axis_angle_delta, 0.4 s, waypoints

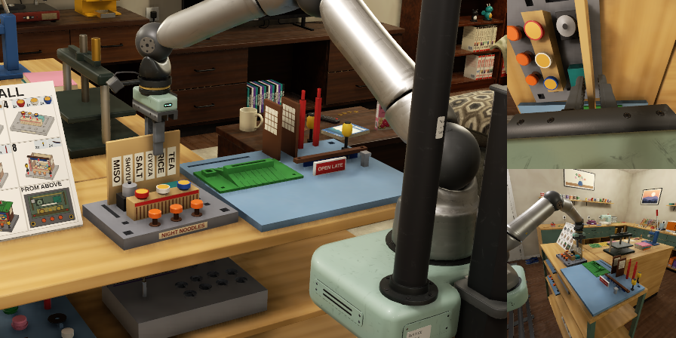R 599 273 131, 1 1 -100, 100 6 1, 20. Base. Camera -898 950 701, 80 -49 -35, -51 -86 4

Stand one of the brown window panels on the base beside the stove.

position: 0.2 -0.4 4.7; rotation: -0.18 0.04 -0.98 0.2
